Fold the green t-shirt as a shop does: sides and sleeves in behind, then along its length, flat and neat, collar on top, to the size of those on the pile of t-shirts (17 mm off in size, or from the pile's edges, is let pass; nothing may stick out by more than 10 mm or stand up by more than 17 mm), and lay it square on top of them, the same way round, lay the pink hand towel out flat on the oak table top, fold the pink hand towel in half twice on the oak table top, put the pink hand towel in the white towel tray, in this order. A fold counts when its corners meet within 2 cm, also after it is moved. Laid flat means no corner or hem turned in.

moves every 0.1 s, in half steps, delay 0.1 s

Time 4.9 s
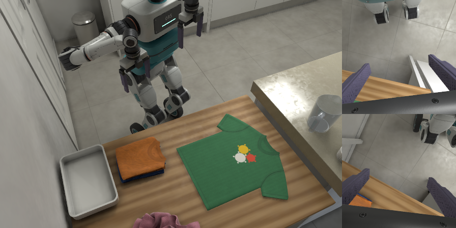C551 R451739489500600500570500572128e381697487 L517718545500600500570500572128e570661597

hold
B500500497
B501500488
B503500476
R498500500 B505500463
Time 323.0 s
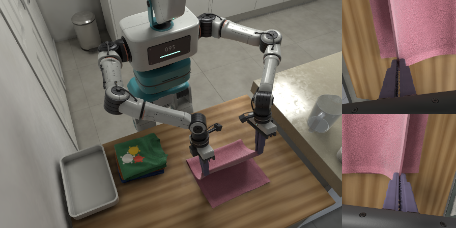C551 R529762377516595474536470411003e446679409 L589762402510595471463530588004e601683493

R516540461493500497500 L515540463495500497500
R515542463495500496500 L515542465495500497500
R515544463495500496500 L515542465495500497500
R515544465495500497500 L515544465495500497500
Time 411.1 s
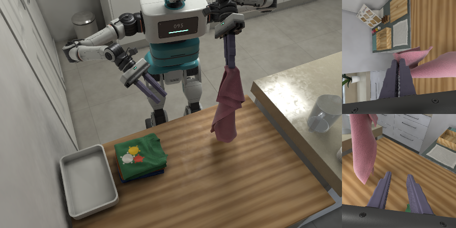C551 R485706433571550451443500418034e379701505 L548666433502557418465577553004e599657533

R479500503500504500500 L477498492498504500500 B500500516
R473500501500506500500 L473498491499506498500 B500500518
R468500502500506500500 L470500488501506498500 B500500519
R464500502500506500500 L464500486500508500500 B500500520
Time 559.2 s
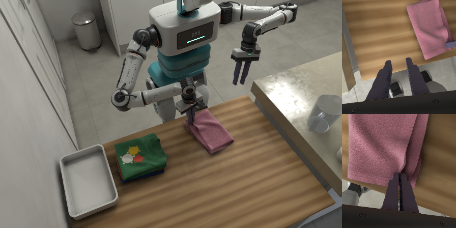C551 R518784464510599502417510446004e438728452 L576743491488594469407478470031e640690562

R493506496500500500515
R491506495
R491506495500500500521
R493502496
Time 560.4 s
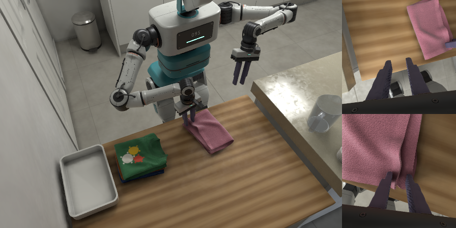C551 R515784462505600501416505446030e437727452 L576743491488594469407478470031e640690562

R500494500490500518500
R500496500494500511500
hold
hold
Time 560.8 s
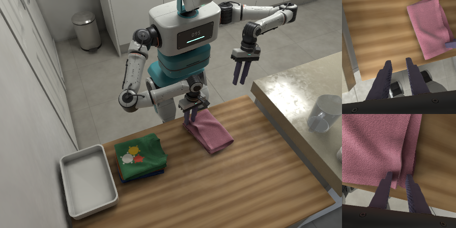C551 R516783462494600495416493446030e447726449 L576743491488594469407478470031e640690562

R500492500501500498497e496484495
R503482499502502496500e493476492
R508482489503502495496
R515488481503504495500
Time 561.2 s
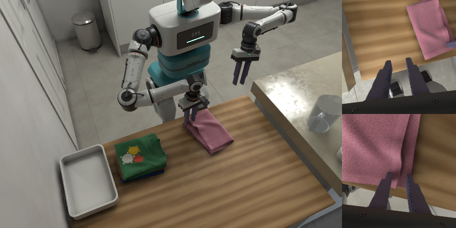C551 R516781462496600496416494446029e446723448 L576743491488594469407478470031e640690562

R518496476502504496500
R517506477502504496500
R512514486
R505520496
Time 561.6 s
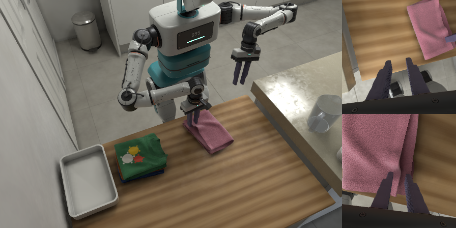C551 R519781457498600498414498449026e447723448 L576743491488594469407478470031e640690562

R500516500498500499497
R500510500498500499494
R502504501
R504502502500500500490
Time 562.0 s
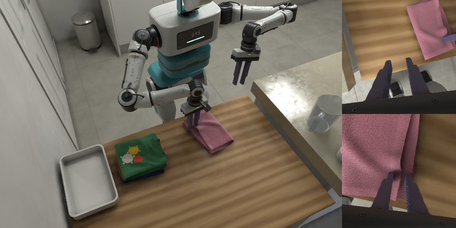C551 R520784457499600497414498449020e446724448 L576743491488594469407478470031e640690562

hold
R504500502500500500497
R504500505
R504502505500500500497
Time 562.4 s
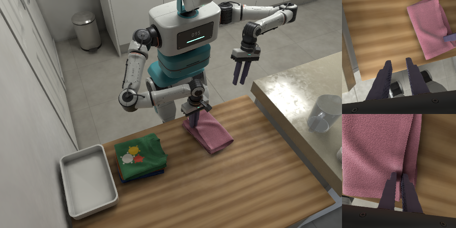C551 R521784457499600497414498449012e447724448 L576743491488594469407478470031e640690562

R504502502
R504500502502500501495
R505500503
hold
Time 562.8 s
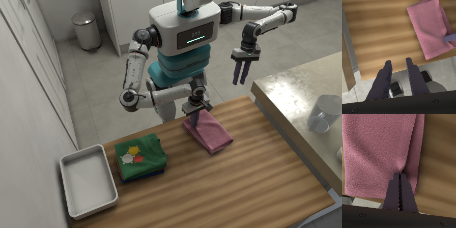C551 R521784458499600498414498449003e449724448 L576743491488594469407478470031e640690562

hold
hold
R500498500500500496490
R500496500503500490500
R501492498506500485500
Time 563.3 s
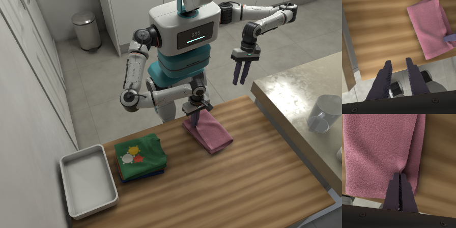C551 R522783458501600498414499449003e446724448 L576743491488594469407478470031e640690562

R499488497508500481500
R497488496509500480500
R496490495510500478500
R495492493511500476500
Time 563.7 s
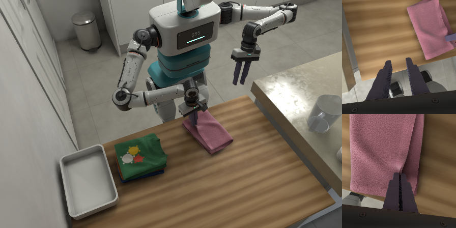C551 R521781458512599503415512449003e439724450 L576743491488594469407478470031e640690562

R495494493511500476500
R495496493511500476500
R495498493511500476500
R495502493511500476500
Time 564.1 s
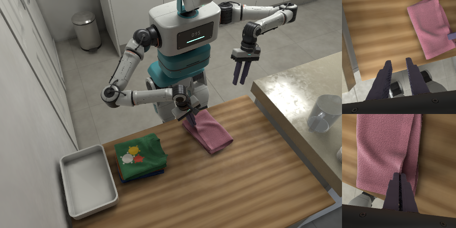C551 R520780456529595511419530451003e426723455 L576743491488594469407478470031e640690562

R495504493510500478500
R495506493508500477500
R497506494507500479500
R497506496506500485500
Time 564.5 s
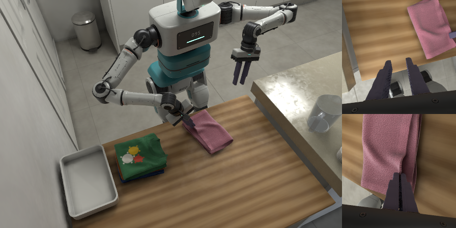C551 R519781455545588517425547453003e416722460 L576743491488594469407478470031e640690562

R497504496506500489500
hold
hold
hold
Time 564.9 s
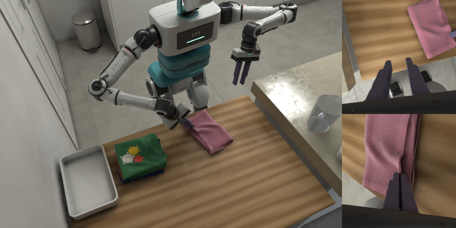C551 R519782454552583520430555455003e412722463 L576743491488594469407478470031e640690562

hold
R497500501502500496500
R495502502501500494500
R493504501503500490500
R493504501504498489500
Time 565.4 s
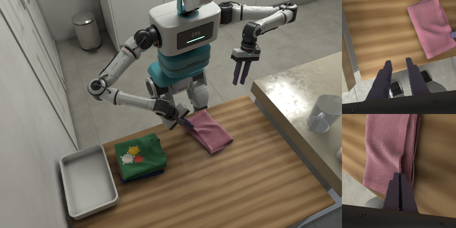C551 R518782454554582521431557456003e411721464 L576743491488594469407478470031e640690562

R491502500504498489500
R491502500502500492510
R499498502500500496500
R504496505501498498515
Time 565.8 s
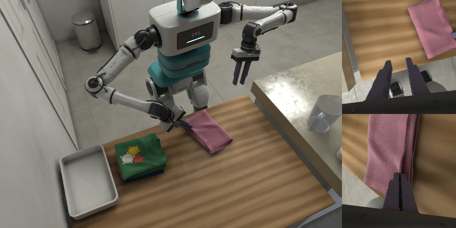C551 R516782454559577523435563456003e407720467 L576743491488594469407478470031e640690562

R504494505
R501496503500500500500
R496498498
R490500493
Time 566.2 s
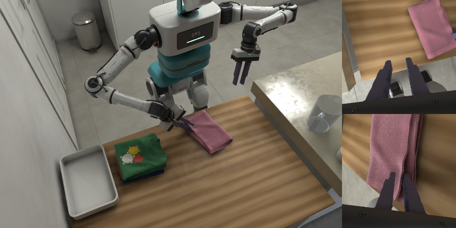C551 R517781455560577523436563456018e407720467 L576743491488594469407478470031e640690562

R485498490
R484496491
R486490492
R488482493500500500503
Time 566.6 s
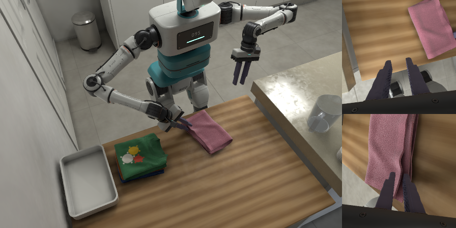C551 R514781453560577523436563456018e406719467 L576743491488594469407478470031e640690562

R491472495
R496466498
R500476500
hold
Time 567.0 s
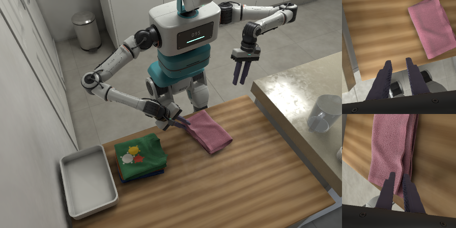C551 R512775452560577523436563456018e404716468 L576743491488594469407478470031e640690562

hold
R501500498
hold
hold
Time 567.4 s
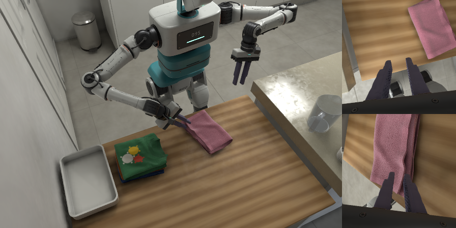C551 R512774452560577523436563456021e404716468 L576743491488594469407478470031e640690562

hold
R507498492497500505500
R514496483494500511500
R523494474491500516500
R532494467489500519503
